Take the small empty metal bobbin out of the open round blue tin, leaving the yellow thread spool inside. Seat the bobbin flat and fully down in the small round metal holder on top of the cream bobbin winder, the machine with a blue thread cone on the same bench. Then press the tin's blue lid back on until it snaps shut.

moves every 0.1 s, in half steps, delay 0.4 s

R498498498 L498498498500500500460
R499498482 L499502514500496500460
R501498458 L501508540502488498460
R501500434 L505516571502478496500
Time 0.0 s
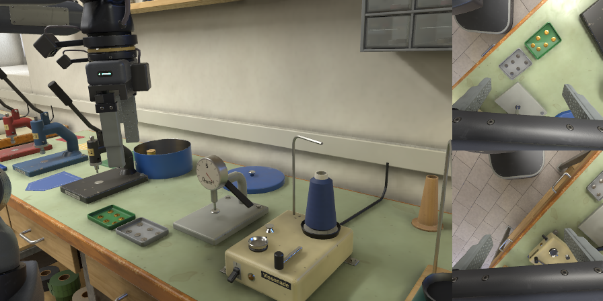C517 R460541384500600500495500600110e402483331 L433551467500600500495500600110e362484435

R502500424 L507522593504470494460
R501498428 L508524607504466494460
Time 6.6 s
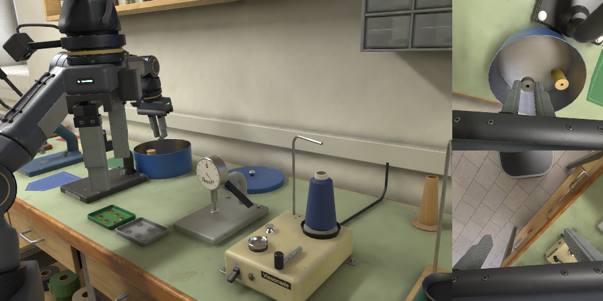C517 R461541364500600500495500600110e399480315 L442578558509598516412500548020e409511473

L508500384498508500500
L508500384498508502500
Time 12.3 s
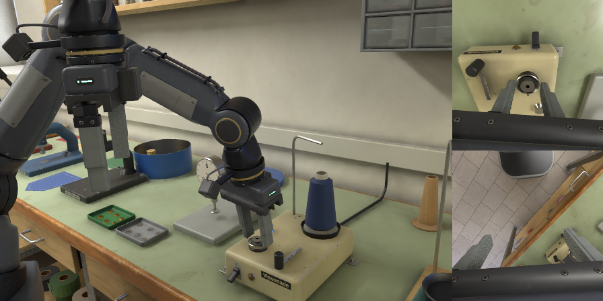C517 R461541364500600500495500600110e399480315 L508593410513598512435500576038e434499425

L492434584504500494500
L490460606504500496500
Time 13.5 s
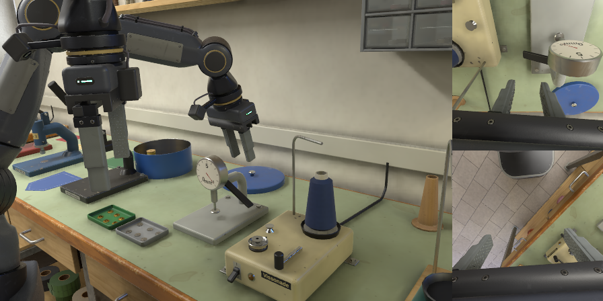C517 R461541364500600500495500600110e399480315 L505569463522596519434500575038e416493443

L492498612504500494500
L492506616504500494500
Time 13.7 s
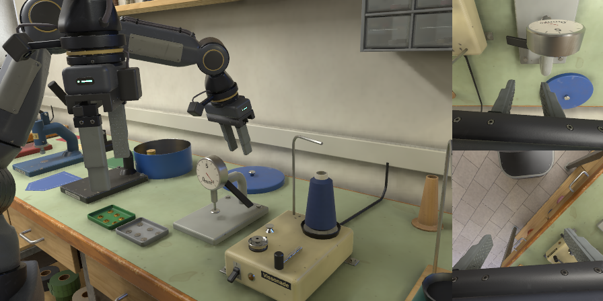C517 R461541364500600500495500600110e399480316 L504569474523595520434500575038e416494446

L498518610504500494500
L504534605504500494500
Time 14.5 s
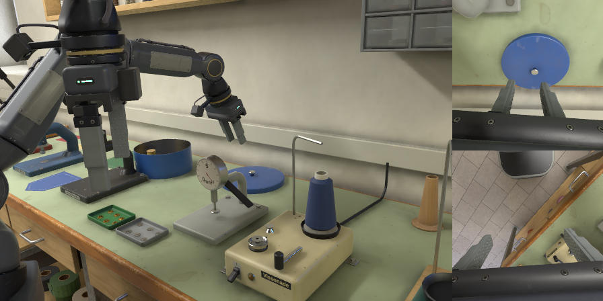C517 R461541364500600500495500600110e399480315 L505580519529592526434500575038e423509461

L521556516
L510528505
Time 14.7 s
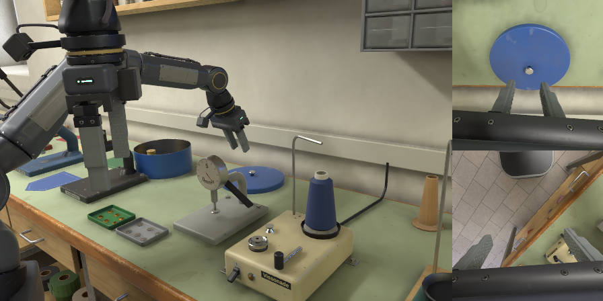C517 R461541364500600500495500600110e399480315 L508589526530592527434500575038e428516465

hold
L498496498
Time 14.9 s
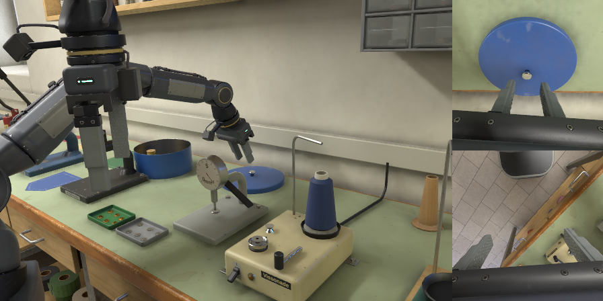C517 R461541364500600500495500600110e399480315 L511598529531591528434500575038e432523468

hold
L500498498
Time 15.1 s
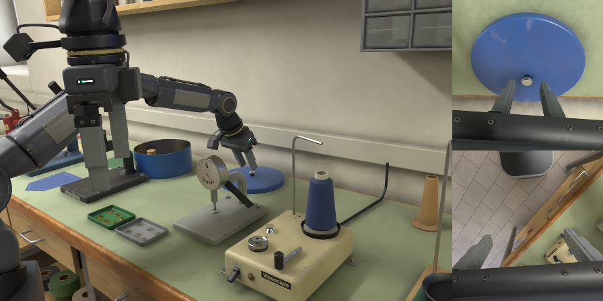C517 R461541364500600500495500600110e399480315 L512602530531591528434500575038e433527468

L504508502
L510518507
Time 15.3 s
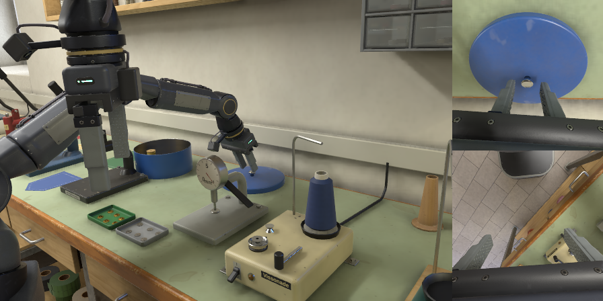C517 R461541364500600500495500600110e399480315 L512602530531591528434500575038e433527468

L510522507
L506518504
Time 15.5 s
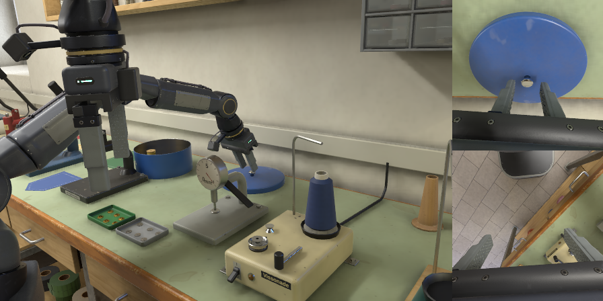C517 R461541364500600500495500600110e399480315 L512602530531591528434500575038e433527468

L502512502
L502508502
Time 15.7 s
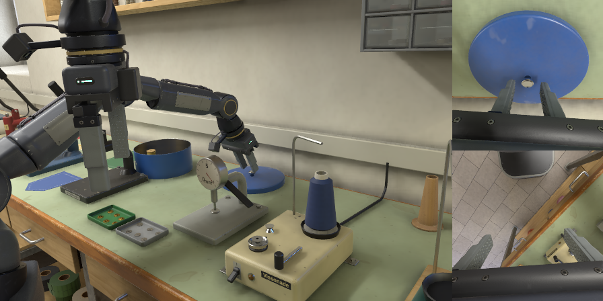C517 R461541364500600500495500600110e399480315 L513604531531591528434500575038e435529469

hold
hold
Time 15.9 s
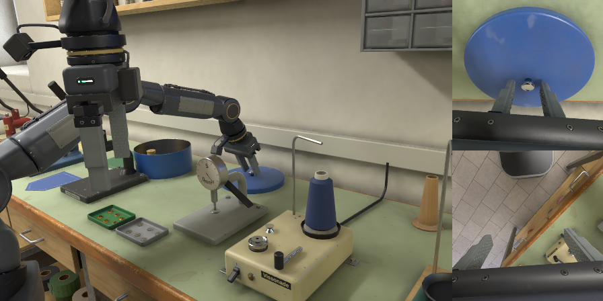C517 R461541364500600500495500600110e399480315 L514606532531591528434500575038e435532469

hold
L498498496500500500462
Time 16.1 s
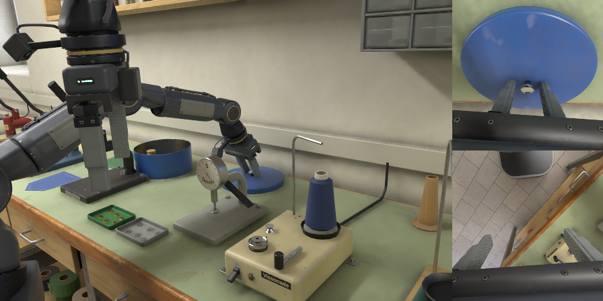C517 R461541364500600500495500600110e399480315 L515607532531591528434500575038e436533470

hold
L498498498
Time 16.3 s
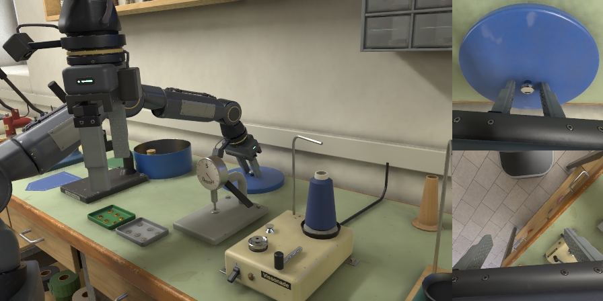C517 R461541364500600500495500600110e399480315 L515607532531591528434500575038e436533470

hold
hold
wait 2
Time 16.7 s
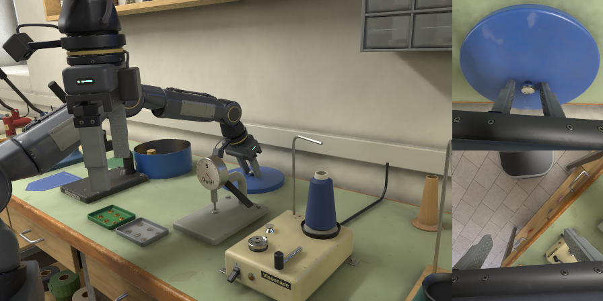C517 R461541364500600500495500600110e399480315 L515608532531591528434500575027e436534470

hold
hold
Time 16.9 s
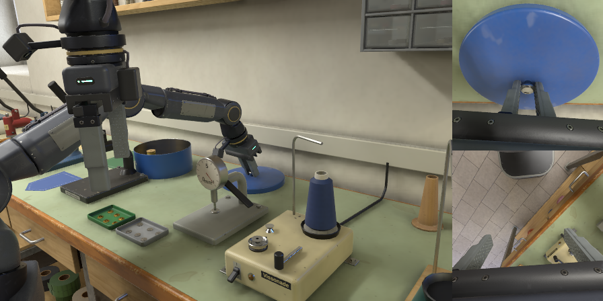C517 R461541364500600500495500600110e399480315 L515608532531591528434500575019e436534470

hold
L496496496
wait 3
L488478499
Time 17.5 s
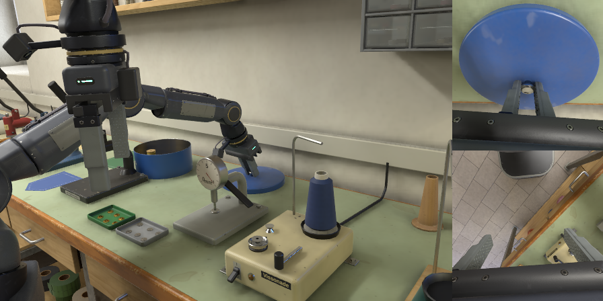C517 R461541364500600500495500600110e399480315 L515608532531591528434500575019e436533470

L478454500
L464426505500494498500
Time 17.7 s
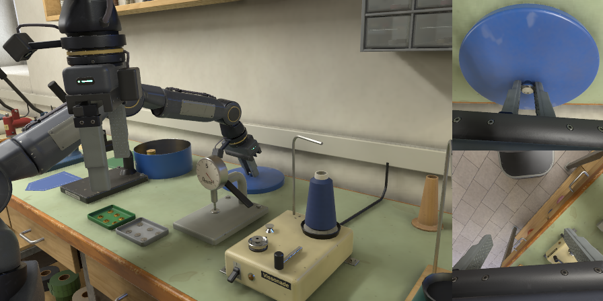C517 R461541364500600500495500600110e399480315 L515608532531591528434500575019e436533470

L453414507500488500500
L441408512500484500500
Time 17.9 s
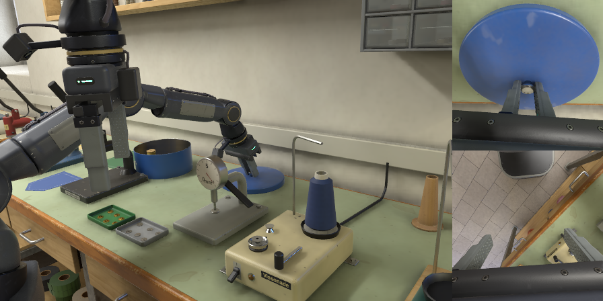C517 R461541364500600500495500600110e399480315 L514607532531591528434500575019e435532469

L432414519500482500500
L417430532500482500500
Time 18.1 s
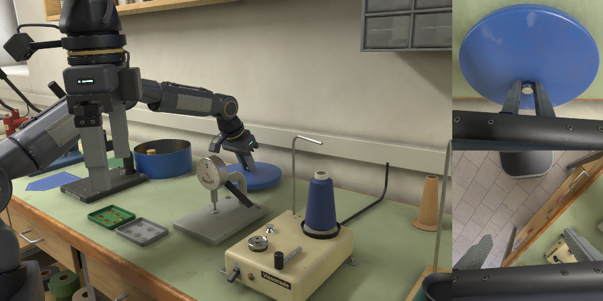C517 R461541364500600500495500600110e399480315 L511600532531591528433500574019e432527469

L411448542500482500500
L406470549500482500500
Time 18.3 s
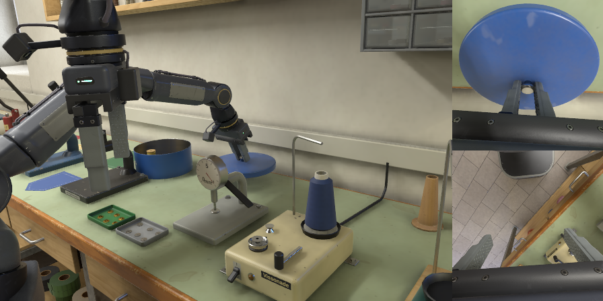C517 R461541364500600500495500600110e399480315 L506591533530591530429500570019e429520468

L406484553500482500500
L406492555500482500500
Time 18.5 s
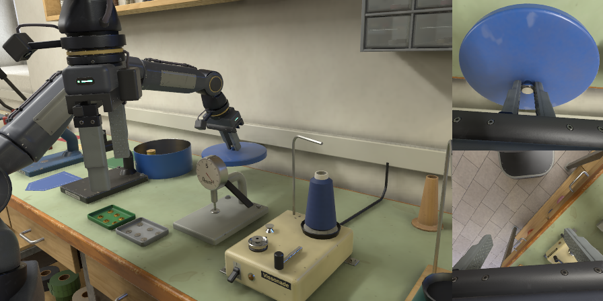C517 R461541364500600500495500600110e399480315 L498583537528591532424500565019e424514467

L404496557502482500500
L406496555502482500500
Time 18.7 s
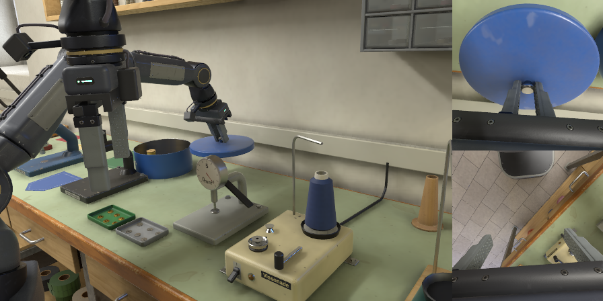C517 R461541364500600500495500600110e399480315 L488580542526591534420500560019e419511468

L403496559500482500500
L403496559500482500500
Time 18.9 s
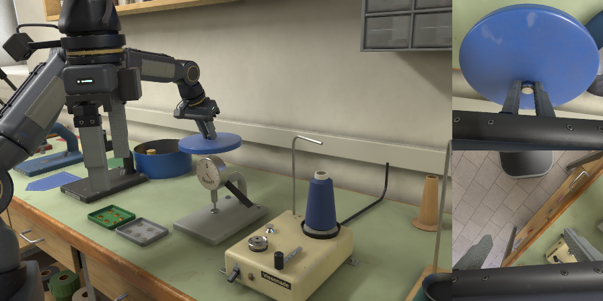C517 R461541364500600500495500600110e399480315 L478580548523591535417500555019e415510469

L404500557500482500500e466512526
L410500554502484500500
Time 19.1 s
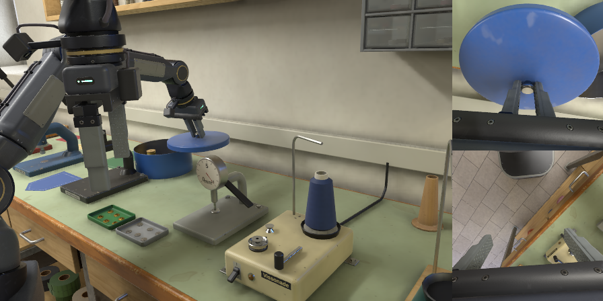C517 R461541364500600500495500600110e399480315 L469580554521591537413500550019e411509470

L418504548502488500500
L439512534500492500500
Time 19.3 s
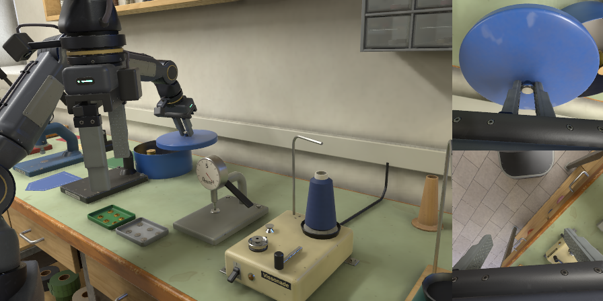C517 R461541364500600500495500600110e399480315 L459580560519591538410500544019e408510472

L462516519
L483510507
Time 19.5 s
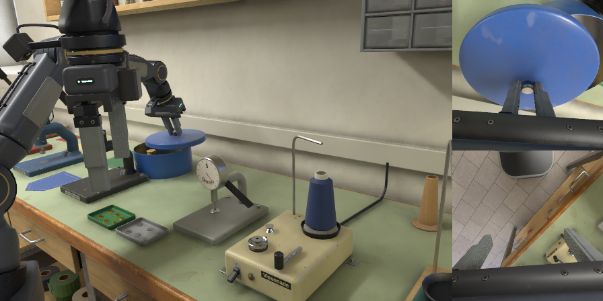C517 R461541364500600500495500600110e399480315 L450580566516591539408500539019e404511475

hold
hold
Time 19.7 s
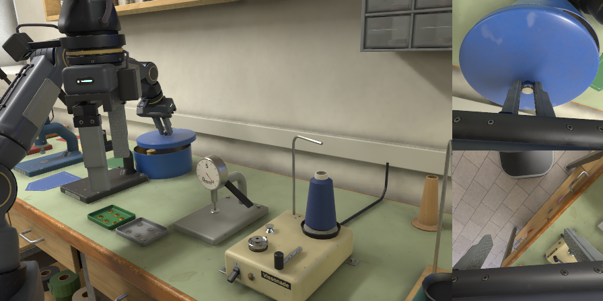C517 R461541364500600500495500600110e399480315 L443581570515591540407500536019e402512477

hold
L498504498
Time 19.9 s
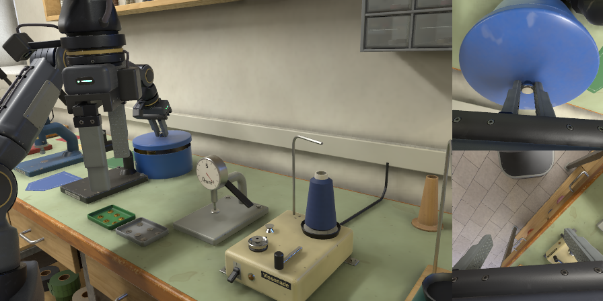C517 R461541364500600500495500600110e399480315 L441583572515591540406500535019e402513478

L498512500
L498518498
L498516498
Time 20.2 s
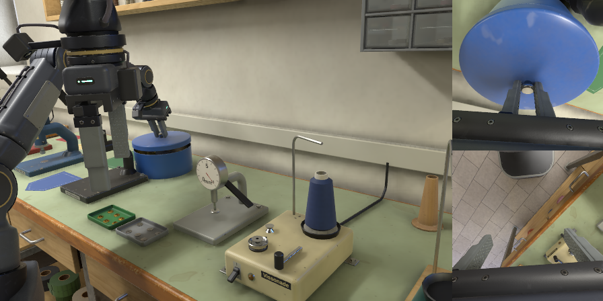C517 R461541364500600500495500600110e399480315 L441583572515591540406500535019e402513478

L498516498
L498516498
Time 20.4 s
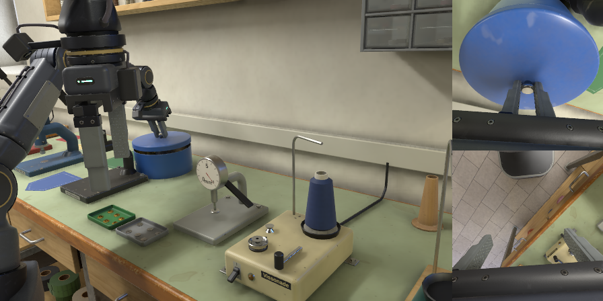C517 R461541364500600500495500600110e399480315 L441584572515591540406500535019e402514478

L498520498
L498520498
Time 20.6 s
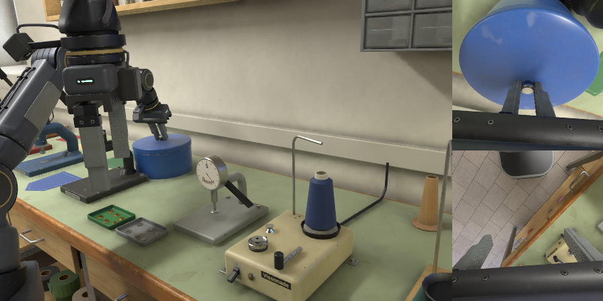C517 R461541364500600500495500600110e399480315 L441587572515591539406500535019e402514478

L498522498
L498526498
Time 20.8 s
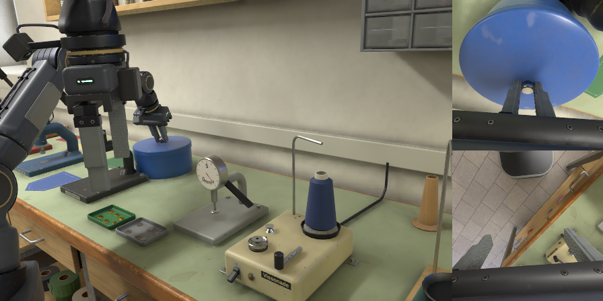C517 R461541364500600500495500600110e399480315 L441589572515591540406500535019e402515479

L498528498
hold
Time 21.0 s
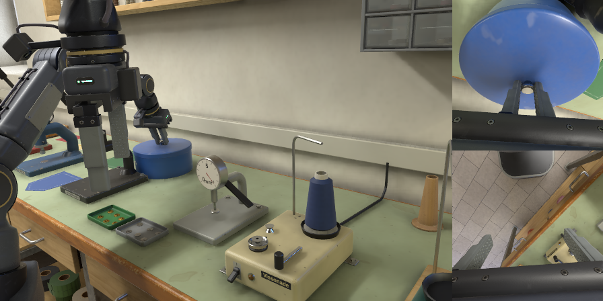C517 R461541364500600500495500600110e399480315 L441590572515590540406500535019e403515479

hold
L498520498
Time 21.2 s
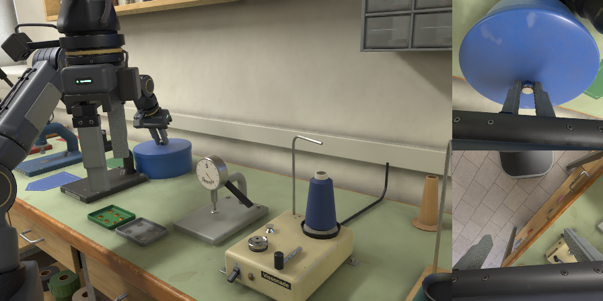C517 R461541363500600500495500600110e399480316 L441590572515590541406500535019e403515479

L498510496
L498506496
L498502498496500502518
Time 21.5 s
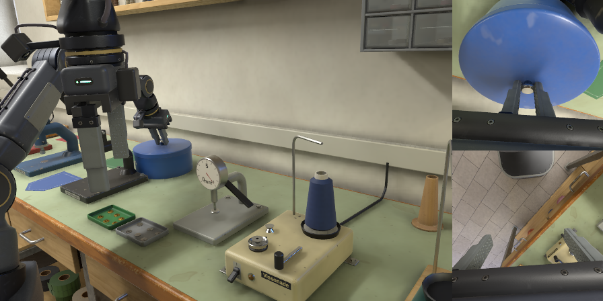C517 R461541363500600500495500600110e399480316 L441590572516590541406500535019e403515479

hold
hold
hold
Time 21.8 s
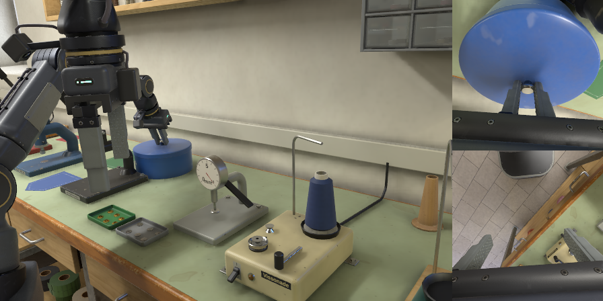C517 R461541364500600500495500600110e399480316 L441590572515590541406500535019e402515479

hold
hold
